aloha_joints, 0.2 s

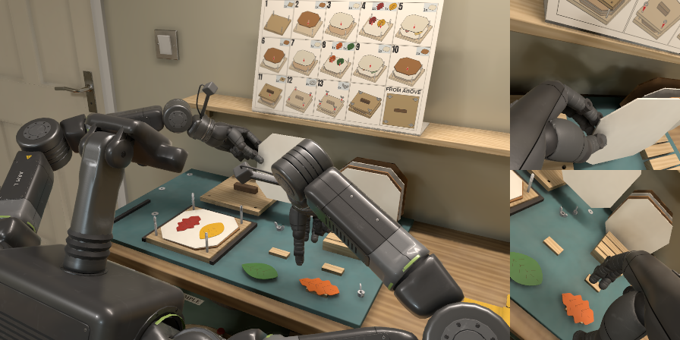R joints 152 68 -80 129 101 -93 54, 433 -234 125, 0 0 -100, 99 17 0, 63, tips 15 8 124, 24 85 126, 6 86 125, -9 40 66, -21 39 59. L joints 143 33 -101 84 114 -38 74, 672 -9 173, -7 -84 -54, -99 0 13, 0, tips 15 -41 124, 24 -54 125, 6 -53 125, -10 -42 56, -22 -42 51. Torso joints 55. Base. Camera -238 -512 578, 80 46 -39, 49 -87 -1
[2.496, 0.567, -1.769, 1.468, 1.997, -0.665, 1.299, 0.00, 0.015, -0.041, 0.124, 0.024, -0.054, 0.125, 0.006, -0.053, 0.125, -0.010, -0.042, 0.056, -0.022, -0.042, 0.051, 2.656, 1.189, -1.398, 2.252, 1.758, -1.628, 0.945, 0.65, 0.015, 0.008, 0.124, 0.024, 0.085, 0.126, 0.006, 0.086, 0.125, -0.009, 0.040, 0.066, -0.021, 0.039, 0.059, 0.055, 0.000, 0.000, 0.000]

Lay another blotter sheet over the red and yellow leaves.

[2.516, 0.588, -1.720, 1.393, 2.152, -0.925, 1.289, 0.01, 0.017, -0.061, 0.116, 0.022, -0.045, 0.121, 0.005, -0.043, 0.120, -0.010, -0.043, 0.056, -0.021, -0.042, 0.051, 2.659, 1.188, -1.397, 2.251, 1.760, -1.630, 0.945, 0.65, 0.015, 0.008, 0.124, 0.024, 0.086, 0.125, 0.006, 0.086, 0.125, -0.010, 0.040, 0.065, -0.021, 0.039, 0.059, 0.055, 0.000, 0.000, 0.000]
